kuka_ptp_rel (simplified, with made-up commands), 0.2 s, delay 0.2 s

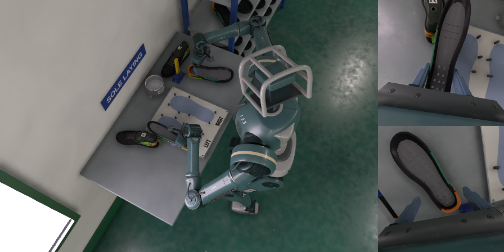R joints 54 72 -60 105 -98 90 -129, 401 -380 91, -6 3 -100, 36 93 1, 100. L joints 46 30 -63 123 -150 97 60, 433 76 94, 49 -9 -87, -20 -98 -2, 51. Torso joints 415. Base. Camera 110 713 1715, 15 -40 -90, -97 -24 -6

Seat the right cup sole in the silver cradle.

R: PTP_REL {A1 -0.62, A2 1.18, A3 -0.25, A4 1.50, A5 -1.08, A6 -1.46, A7 -5.89}
L: GRIP(42.0)
